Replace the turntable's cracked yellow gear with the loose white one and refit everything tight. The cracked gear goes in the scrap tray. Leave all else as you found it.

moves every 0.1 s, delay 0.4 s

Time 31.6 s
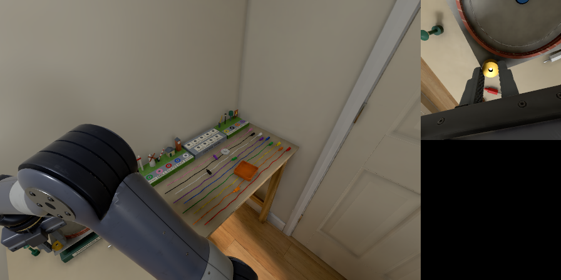C538 R391642311501600499572500570024e461542290

R499499502501441501500
R499499502501441501500
R499499501501440501500
R499499501501441501500
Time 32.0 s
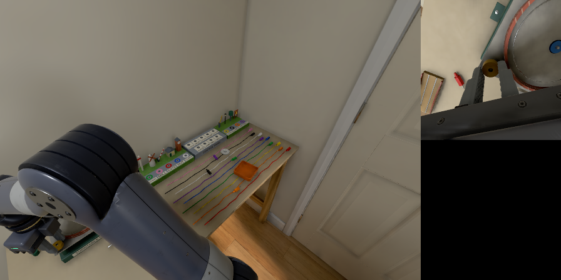C538 R391642311500600500492500600024e462542290

R499499501501441501500
R499499501501442501500
R499499501501441501500
R500499501501442501500
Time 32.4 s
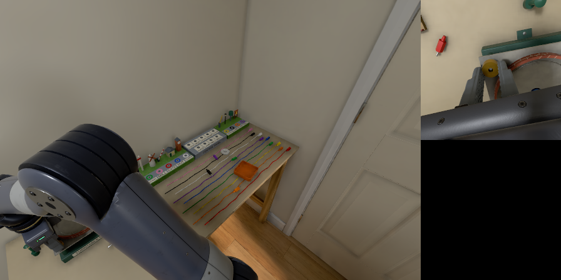C538 R391642311501600500417501556024e461542290

R500499501500444501500
R500499501500466501500
R500499501500488501500
R500499501500498501500
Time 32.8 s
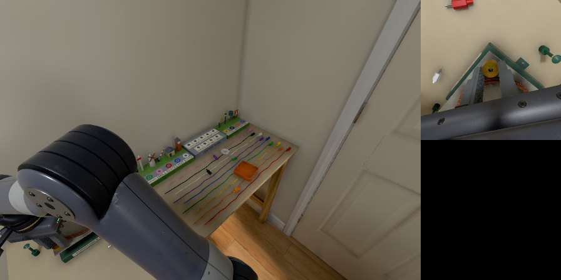C538 R391642311501600500404501472024e461542290

hold
hold
R500499501500501501510
R501499501500501501507
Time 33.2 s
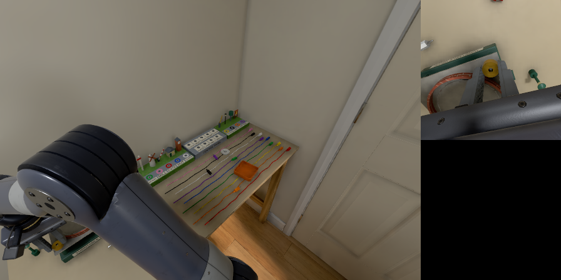C538 R391642311501600500424501435024e461542290

hold
hold
R501500500500504501500
R501499500500525500500
R501498501500547500500
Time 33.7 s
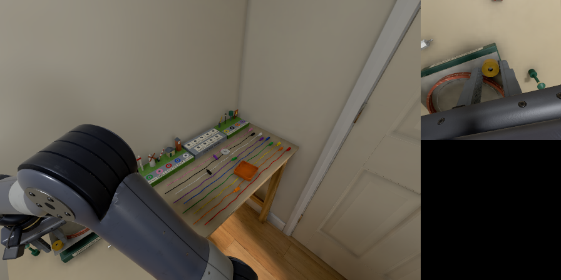C538 R391641311500600500424501435031e461542290

R501499501499556500500
R502499500499557500500
R501499500500559500500
R501499500500558500500
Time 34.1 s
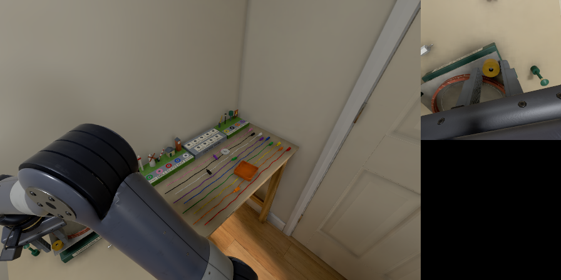C538 R391641311500600500414500449031e462542290

R501499500499558500500
R501499500499559500500
R501499500500559500500
R501499500500558500500
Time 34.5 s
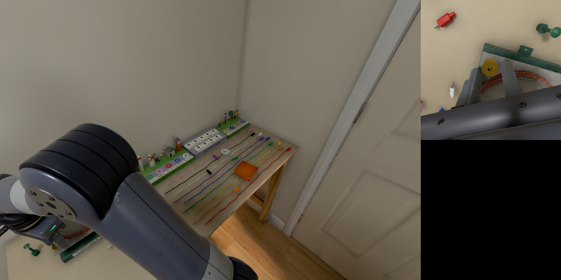C538 R391641311500600500406500533031e462542290

R501499500499558500500
R501499500499558500500
R501500500500558500500
R501500500500559500500
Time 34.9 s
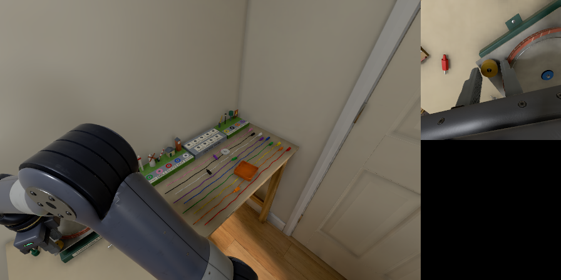C538 R391641311500600500466500594031e462542290

R501499500499559500500
R501499500499558500500
R501499500500558500500
R501499500500558500500
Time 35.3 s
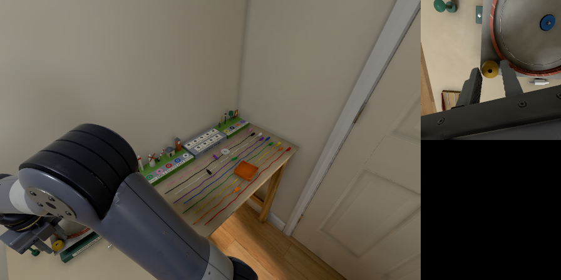C538 R391641311500600500552500586031e462542290

R501500500500558501500
R501500500500558501500
R501500500499559500500
R501500500499555500483
